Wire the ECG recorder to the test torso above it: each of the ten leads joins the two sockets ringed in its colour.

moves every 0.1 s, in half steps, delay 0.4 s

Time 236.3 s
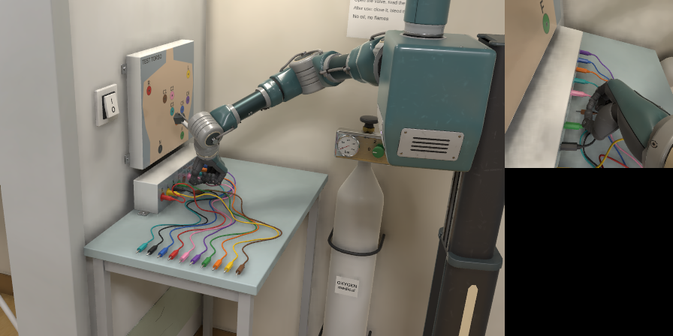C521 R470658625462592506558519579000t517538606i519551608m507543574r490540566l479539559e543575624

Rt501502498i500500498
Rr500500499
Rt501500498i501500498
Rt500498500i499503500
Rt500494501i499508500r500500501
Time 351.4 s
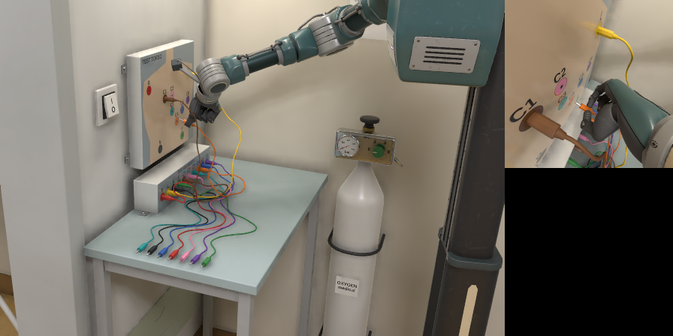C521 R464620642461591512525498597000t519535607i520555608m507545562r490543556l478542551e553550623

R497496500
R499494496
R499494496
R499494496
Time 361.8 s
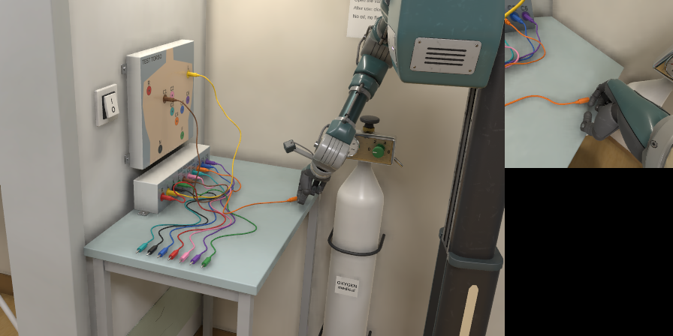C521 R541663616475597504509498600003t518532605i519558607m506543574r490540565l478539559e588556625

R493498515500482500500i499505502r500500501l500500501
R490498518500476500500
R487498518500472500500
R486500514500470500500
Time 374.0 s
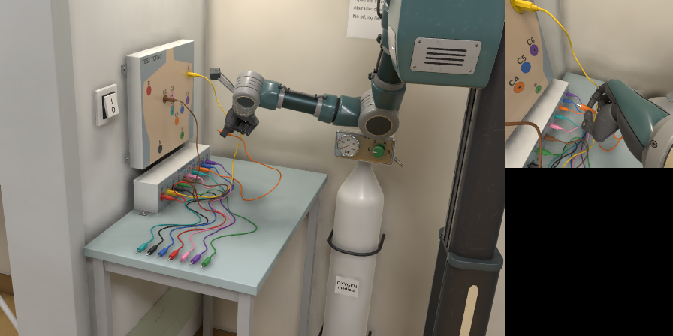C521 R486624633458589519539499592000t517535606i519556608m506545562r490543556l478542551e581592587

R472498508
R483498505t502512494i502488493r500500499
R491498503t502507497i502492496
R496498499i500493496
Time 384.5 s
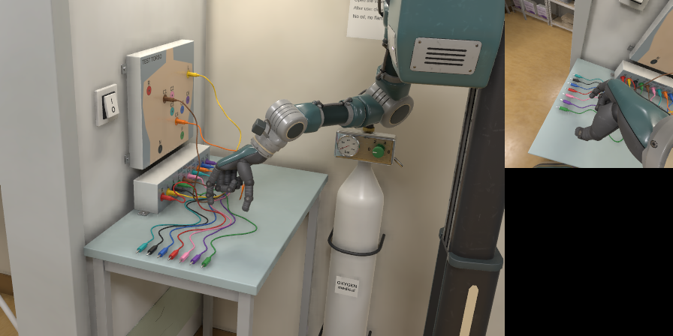C521 R492636543494594468409507540047t515504624i514590624m506543574r490540566l479539559e587587595

R500530489500494500500
R501520493500498500500
R501510499
R501504499
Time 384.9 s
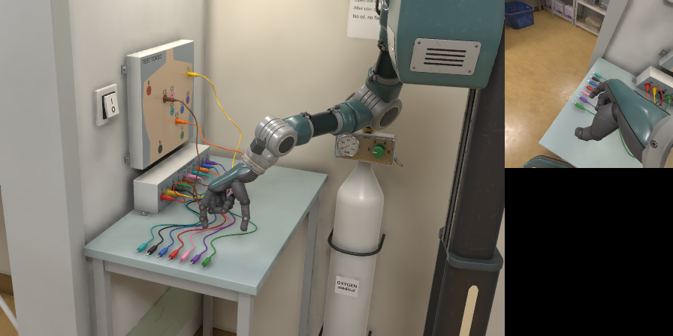C521 R491645534502594467403510522048t515504624i514590624m506543574r490540566l479539559e580588594

hold
R501500499
hold
hold
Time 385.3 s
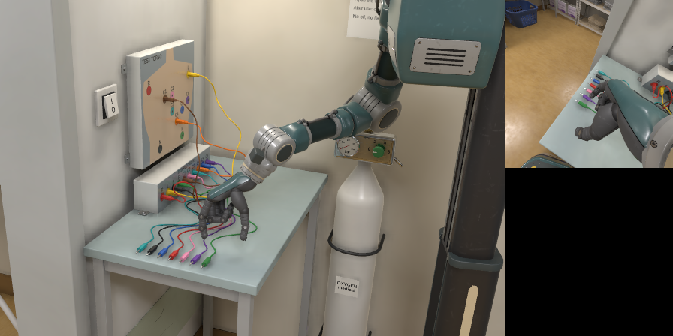C521 R491649533503594467403510521048t515504624i514590624m506543574r490540566l479539559e580589592

hold
Re496494507
R501500496e477484525
R501500496e460472542
Re451466548
R503500497e450462546
R504500496500498500500e449462542
Re449460536
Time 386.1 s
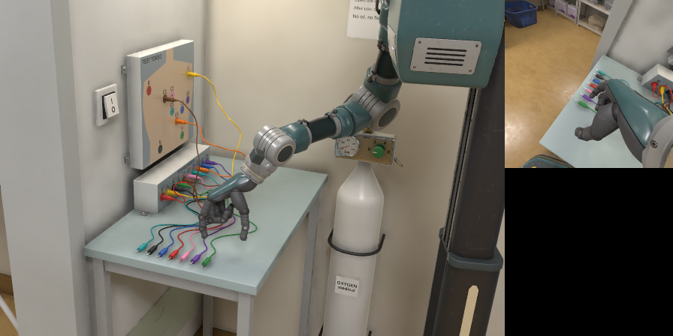C521 R491649533503594467403510521048t515504624i514590624m506543574r490540566l479539559e578588594

Re449460531
R503500497499500499500e447460526
Re447460523
R503500497e446460519
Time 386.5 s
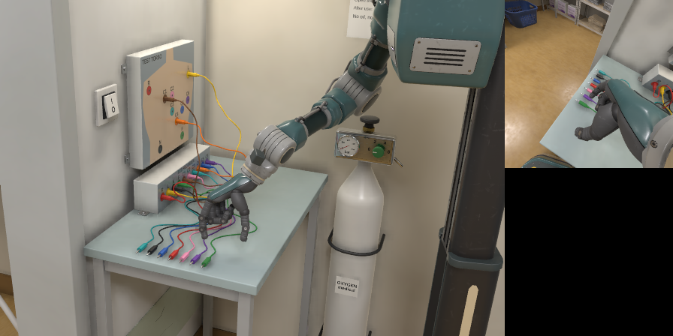C521 R491649533502594467403510521048t515504624i514590624m506543574r490540566l479539559e568581603

R503500497501498499500e448460515
R504500499e462470509
Re482484504
hold
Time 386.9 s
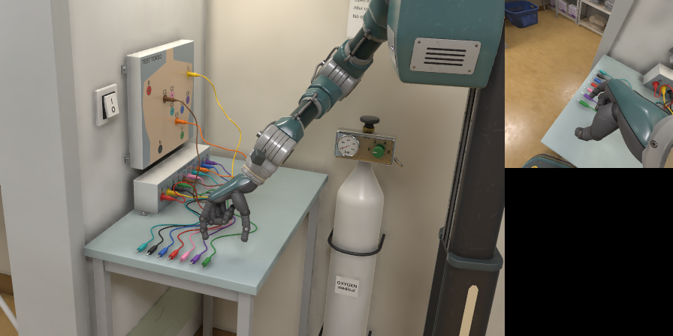C521 R491649533502594466403510521048t515504624i514590624m506543574r490540566l479539559e557573608

hold
hold
R499506499500502500500
R496514499
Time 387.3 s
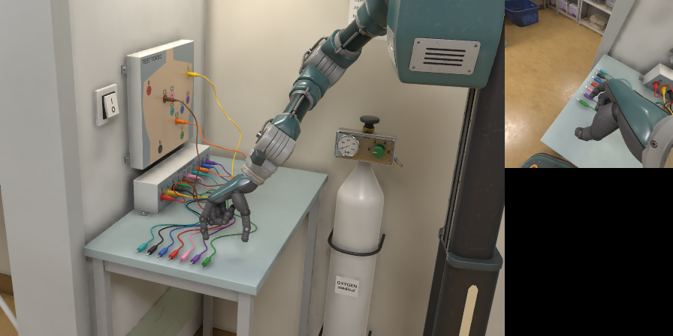C521 R491649533503594467403510520048t515504624i514590624m506543574r490540566l479539559e549567610

R496524499500502503500
R496530499500502503500
R499536499
R497536500500502503500
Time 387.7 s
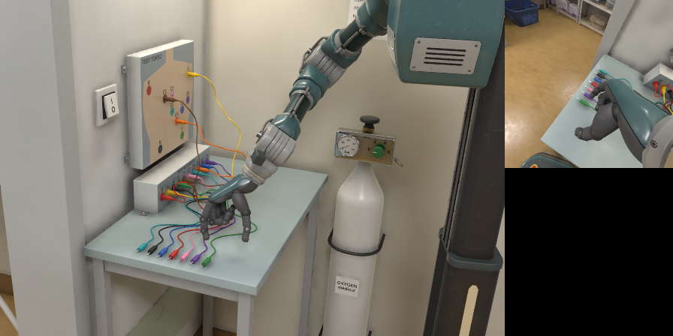C521 R491649533503594467403510521048t515504624i514590624m506543574r490540566l479539559e549568610

R500532500
R501522499e497506491
R500512497e493502496
R499508499
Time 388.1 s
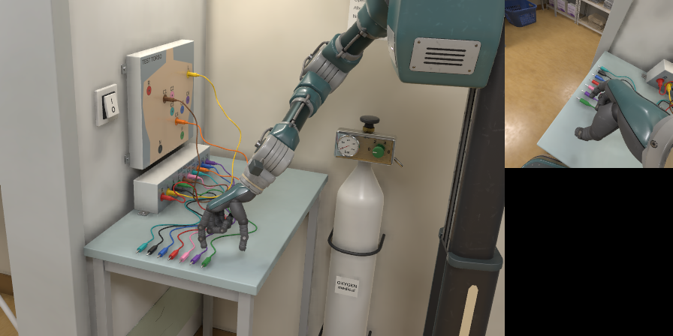C521 R490655533502594467403509522048t515504624i514590624m506543574r490540566l479539559e550571607

hold
hold
hold
Rt500503495i501497496
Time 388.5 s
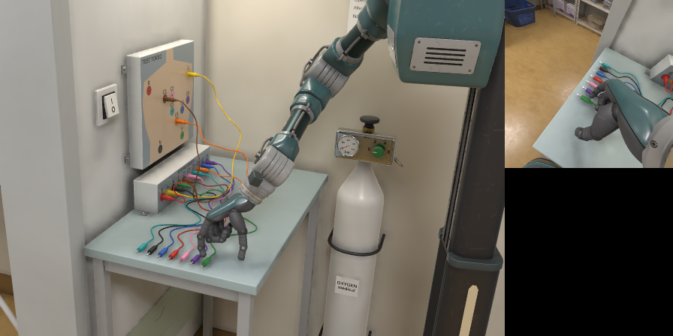C521 R489661533500594467403508523048t515504624i514590624m506543574r490540566l479539559e550573605

R503500497t500508499i501491500
Rt499499500i500498497
Rt500501498i500500499
R503502497t500506497i500497499m500500499r500500499l500500499
R501506496t500508497i500494500m500500498r500500498l500501498
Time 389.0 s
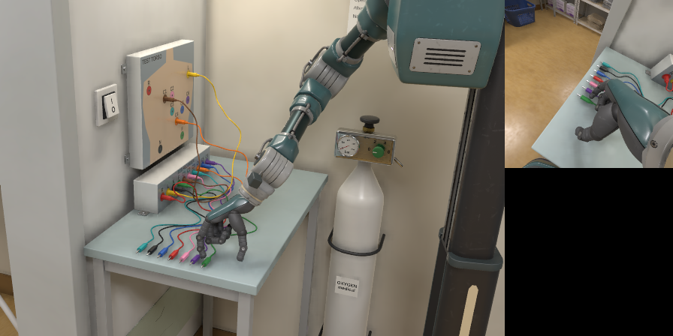C521 R489661533500594467403508523044t516506622i515587622m506543574r490540566l479539559e550573605

R500510494t500499497i500500497m500500501r500500501l500500501
R501514493500500503500t500498492i500505499l500500501
R504516493501500504500
R504516493503500506500t500502492
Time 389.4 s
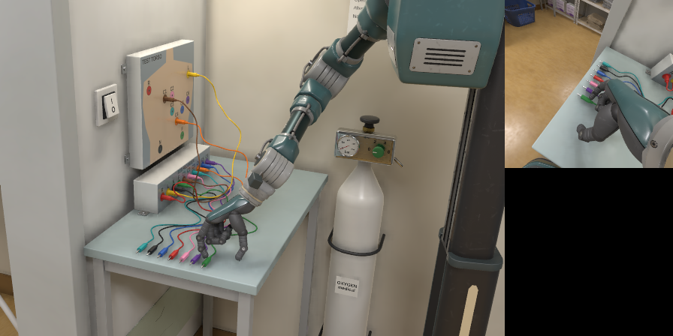C521 R489662533500594467403508523037t515512620i515583621m506543573r490540565l479539559e550573605

R501514493503500506500t501505494i500501501
R501516493501500504500t501506495
R503516494501500504500
R504516496500500503500t500504499
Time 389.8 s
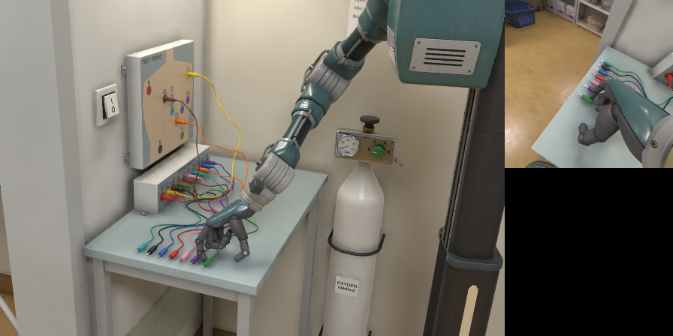C521 R489664533498594467403506523038t515511613i515586620m506543574r490540566l478539560e551575603

R506516497500500500500t500505499
hold
R503514497500500497500
hold
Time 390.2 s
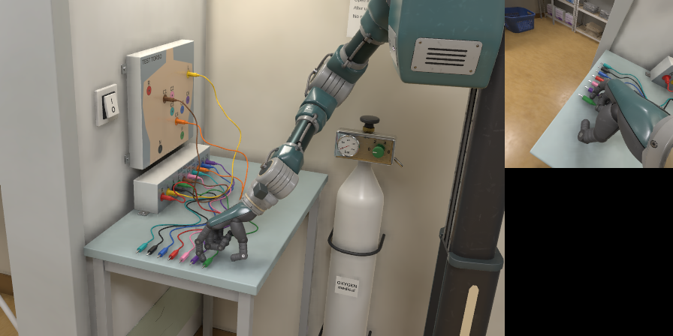C521 R489665532492595468403500523032t516518607i515586620m506543574r490540566l478539559e553577602

hold
hold
Rt500498500i500497500
Rt501506498i501485498m500500497r500500498l501500498
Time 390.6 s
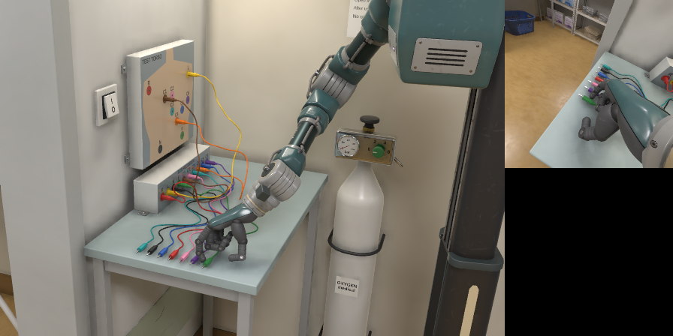C521 R489665532490594469403497523027t516522606i516585620m506543574r490540566l478539559e554578601

Rt502517495i503470493r500500497l501500497
Rt503526490i505458484m500500497
Rt502520492i504471486m500500497r499500497l501500497
Rt500490506i499509496m500500503r499500502l500500502
Rt499484507i498517499m500500502r500500502l500500502
Rm500500502r500500502
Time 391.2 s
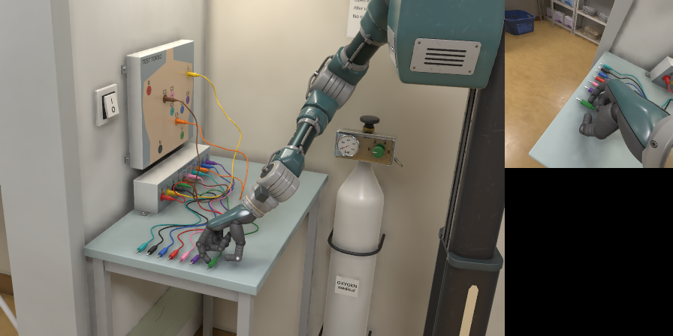C521 R488666532491595469403498523005t518533603i518564615m506543572r491540564l479539557e554578601

Rt499489504m500500501r500500502l500500502
Rt499493503r500500501
Rt499494503l500500501
hold
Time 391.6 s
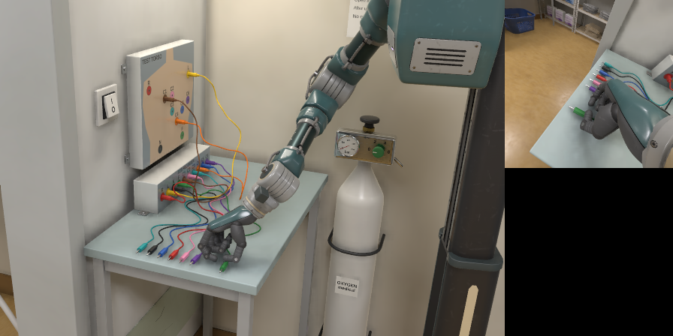C521 R489666532492594468403500523006t518532604i518564608m507543573r490540565l479539558e554578601

hold
Rt499498502
Rt499499502
hold
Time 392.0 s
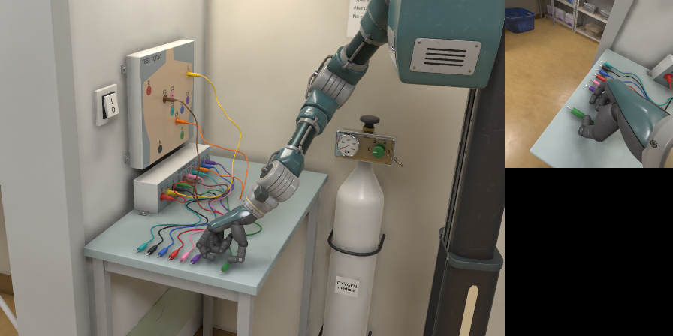C521 R489666532492594468403500523015t517525606i517567608m507543574r490540566l479539560e554578601

R501500499t500501501
hold
R501496499t501501501
R501488499t501501500
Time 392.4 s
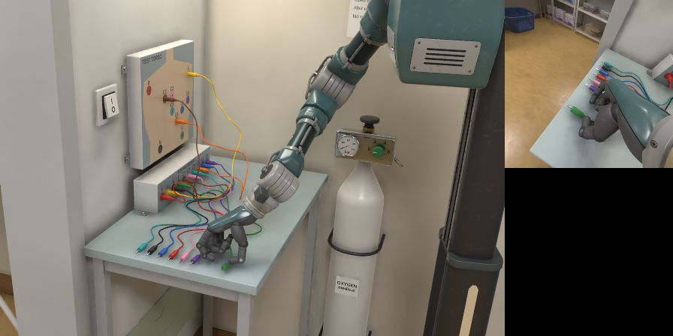C521 R489667532493595468403500523016t516524607i517567608m507543574r490540566l479539560e554578601

R501482496500502500500t500502500
R506480492500504500500t500502499
R513488487501510499500t500501499
R520496480503516500500e507514485
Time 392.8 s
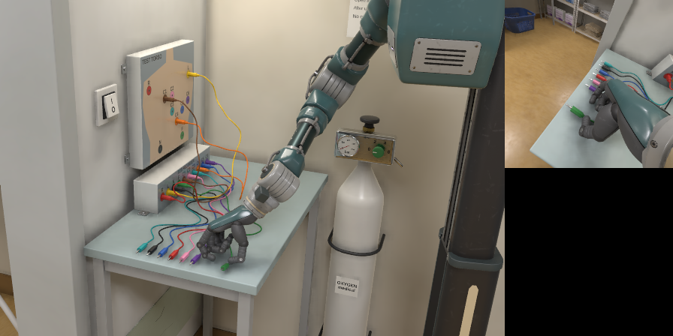C521 R489666532492595468403500523015t517525608i517567608m507543574r490540566l479539560e554578601

R519508479501516501500
R513516485500510500500
R506518494500506500500
R503514497
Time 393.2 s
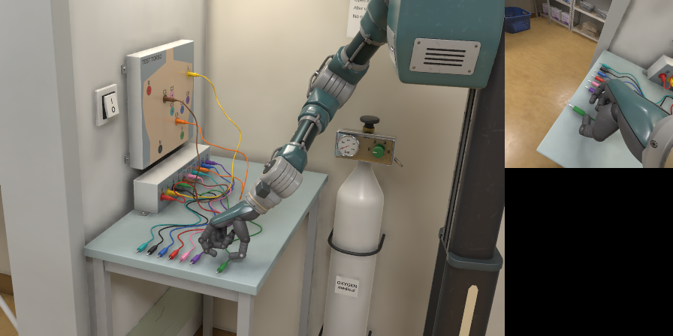C521 R490663531491595469404500528013t517527607i517567608m507543574r490540566l479539560e554578602

R503508497
R501504499
hold
hold
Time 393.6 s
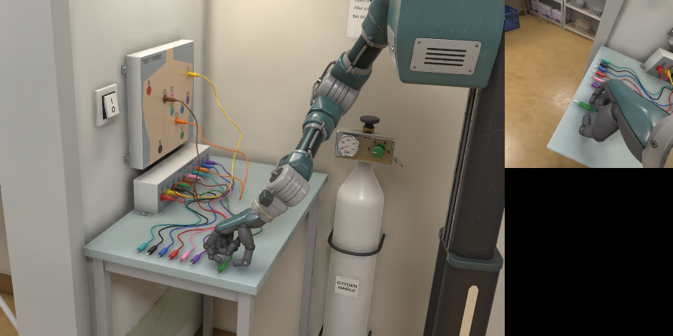C521 R493666528489595470406500534014t517526607i517567608m507543574r490540566l479539560e556582598

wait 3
R500500497
hold
hold
R501500499
hold
hold
R500500494
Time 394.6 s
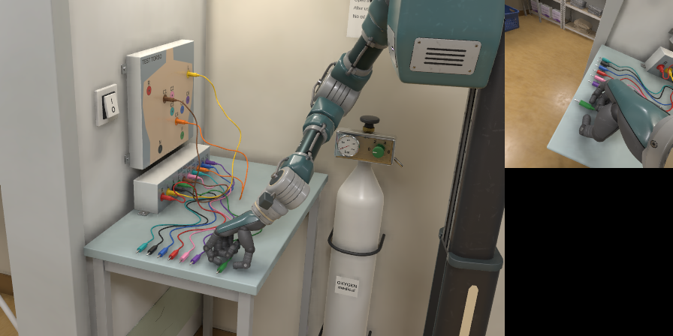C521 R492667528489595470406500534014t517526607i517567608m507543574r490540566l479539560e556582597

R499500493
R499502493
R500504497
R503506497
R503506497
R503506497
R501500499
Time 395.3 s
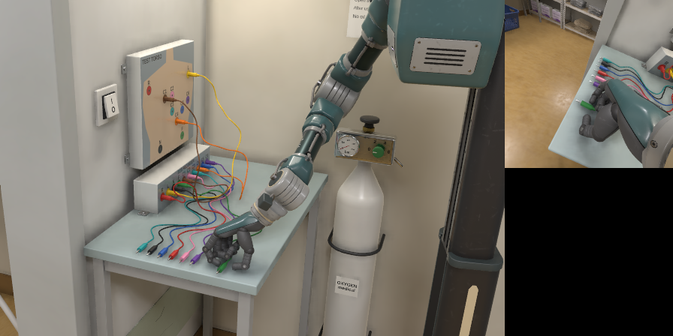C521 R492667527489595470406500534014t517526607i517567608m507543574r490540566l479539560e556583596

hold
hold
hold
hold
hold
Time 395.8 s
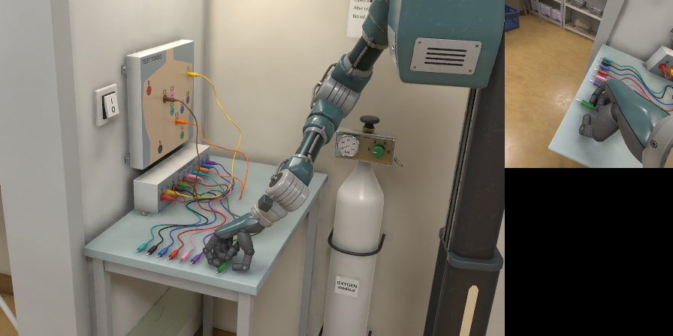C521 R492668527489595470406500534013t517527606i517567608m507543574r490540566l479539560e556583596

Rt500503500i500497500
Rt500504500i500495500
R500500497t500504500
Rt500503500i501495500
Rt500502500i501495500
Rt500502500i501495500
Rt500503500i500495500
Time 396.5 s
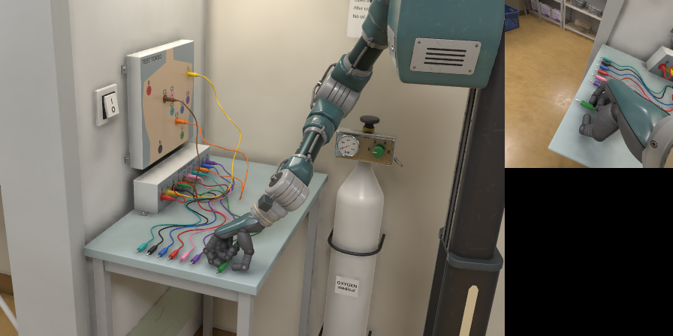C521 R492668527489595470406500534010t518529606i518565608m507543574r490540566l479539560e556583596

Rt500503500i500495500
Rt500499500i500499500
Rt500505497i501495496m500500499r500500499l500500499
Rt501511494i502490493m500500497r500500497l501500497
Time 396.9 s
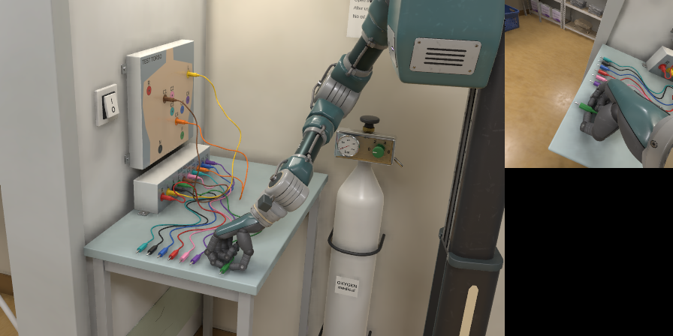C521 R492668527489595470406500534004t518532606i519559608m507543574r490540566l479539560e556583596

Rt502515492i503487491
Rt502513493m500500497r500500497l501501497
Rt502514493i503486492m500500497r500500497l501500497
Rt501509496i502490495m500500497r500500497l500500498
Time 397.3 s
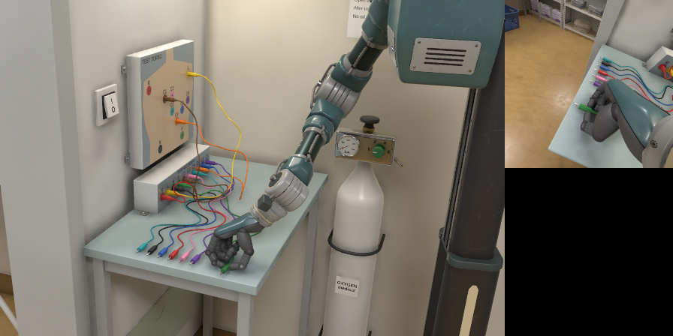C521 R492668527489595470406500534002t518533606i519556608m507543574r490540566l479539559e556583596

Rt500505498i501493497m500500497r500500497l500500498
Rm500500497r500500497l500500498
Rm500500497l500501498
Rm500500497r500501498l500501498
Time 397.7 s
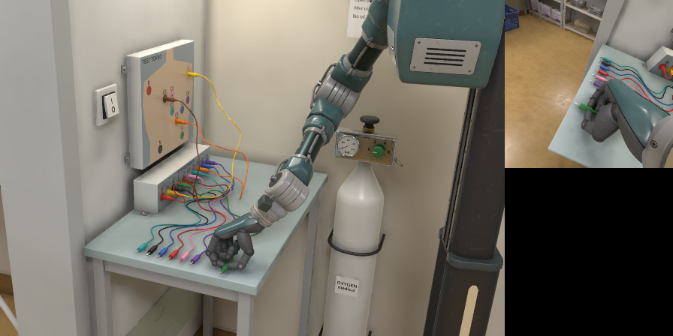C521 R492668527489595470406500534000t518535605i519556607m507543570r490540562l479539555e556583596

R501498499
R501494499t501506497m500501498l500501499
R501486499t501507497r499501499
R497472500500504500500i501492496m500501499l500501499
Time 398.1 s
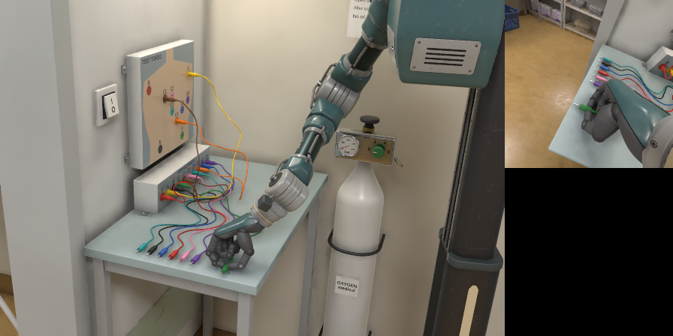C521 R492668527489595470406500534000t517535606i519556608m507543566r490540558l479540553e556583596

R493456504501510501500i502492496r500501499
R483442517504520504500t501509496i502491495r500502499
R476434529508526506500e496490513
R470438541510532507500i501490495e493490510
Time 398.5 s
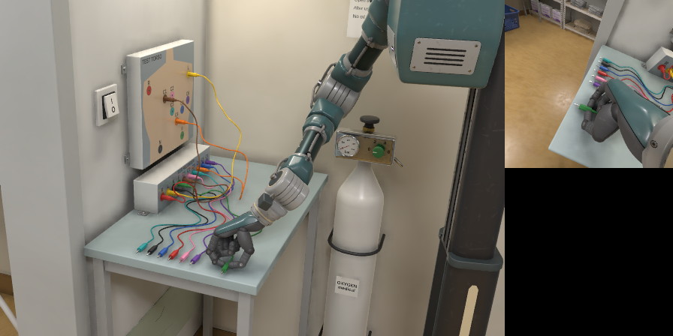C521 R492667527489595470406500534000t517535606i519556608m507544563r490541557l478541551e556583596

R467448552508534509500t502511495i502489494
R470458560510536510500t502512494i502488493
R475466566511536509500t502513493i503487492
R482472571511536509500t502515492i503486491e501496507
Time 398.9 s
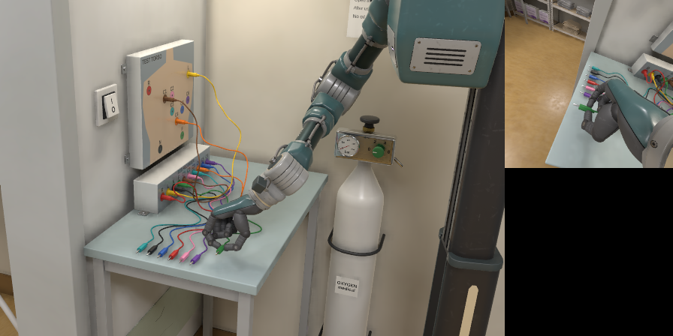C521 R489656531483595474411496545000t517535606i519555608m507545563r490543556l478542551e556581599

R488476576511536509500e503492511
R493480582511536509500t501511495i502490494e508492514
R502482588511536509500t501507497i501493496e515492516
R512486592511536509500e520490520
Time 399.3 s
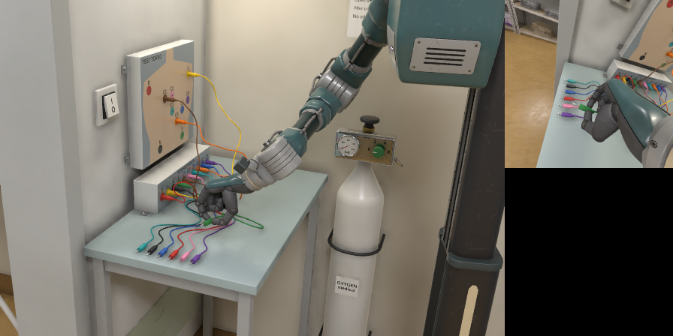C521 R482646543472595487425487565000t518535606i519555608m507545563r490543556l478542551e556580600

R517486595511534509500
R522488596510534507500t501508496
R526488598510534507500i502492495
R529492598510534507500e522484526
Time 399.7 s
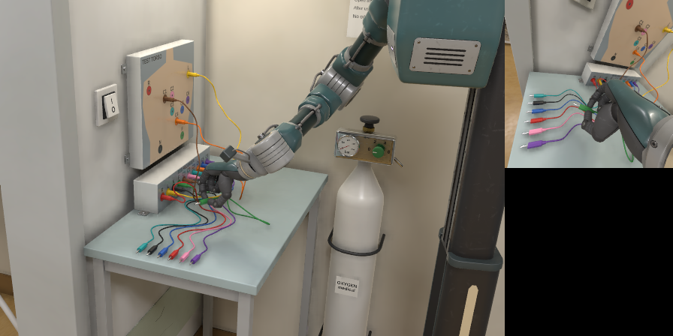C521 R480642561464593502445477581000t517535606i519555608m507545563r490543556l478542551e558579602

R530492599511534509500e520480526
R531492598510532507500e521480524
R533492597510532507500e525482523
R533494597510532507500e522484520
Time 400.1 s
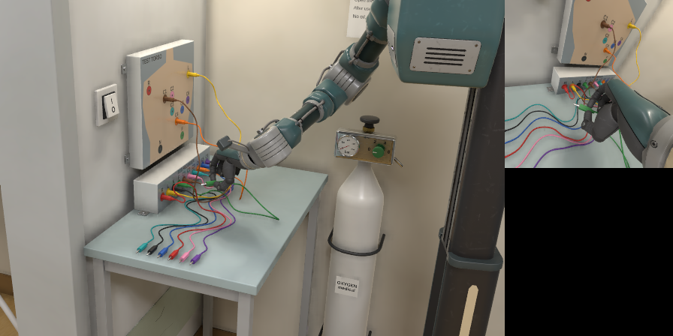C521 R484639582461591518468469589000t517535606i519555608m507545563r490543556l478542551e564576607

R531494598510532507500e518484519
R527492599510532507500e514484517
R522492599510534507500e507486513
R506492600511534509500e494492506
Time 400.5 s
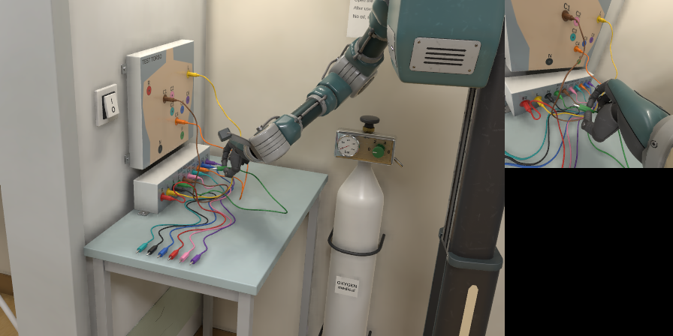C521 R489637601462587531488462592000t517535606i520555608m507545563r490543556l478542551e568572612

R485492596510532507500
R454492582507524507500t501509496i501491495
R430494566504516504500t501511495i501489494
R420494547t501513494i501488493
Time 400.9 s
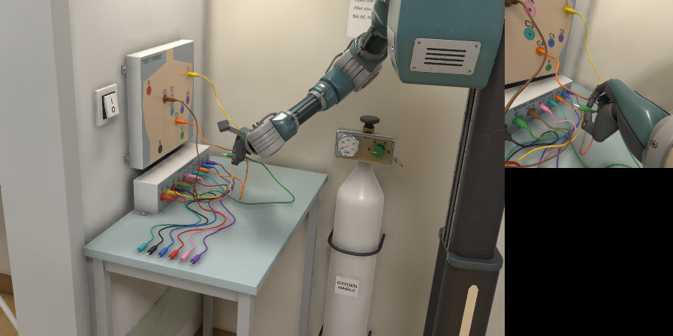C521 R496635625466582547514455588000t517535606i520555608m507545563r490543556l478542551e571569616

R425496532t502514492i501486491
R439496521t503516491i502485490
R453496515501500501500t503517491i503484490e454498481
R470496510
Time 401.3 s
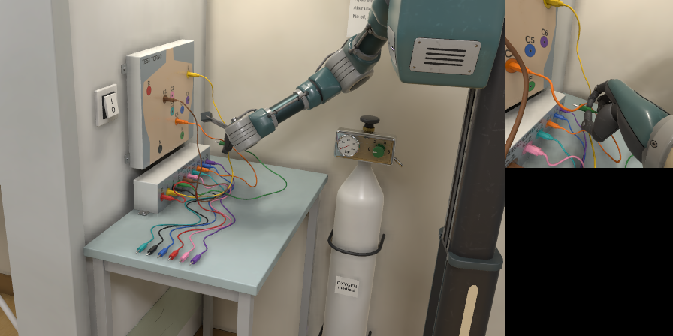C521 R488634644472578556532452582000t517535606i521555608m507545563r490543556l478542551e563571613

R480498505t501512494i502488493
R490500501t501508496i502492495
R494498500
Ri500491495
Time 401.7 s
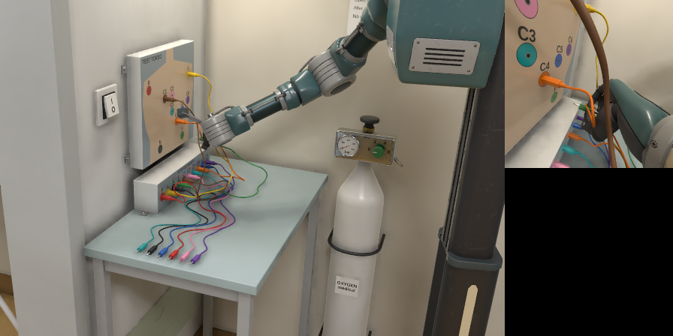C521 R475634650473577557533452581000t517535606i519555608m507545563r490543556l478542551e553572608

hold
hold
hold
hold
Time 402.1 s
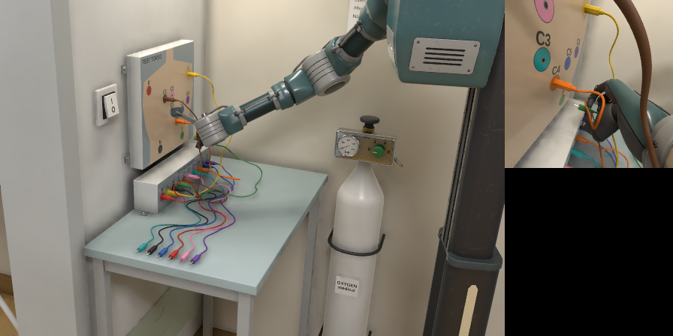C521 R472634651472577557533452581000t517535607i520555609m507545563r490543556l478542551e550571606

R503496497
hold
hold
hold
R494496500499502496500
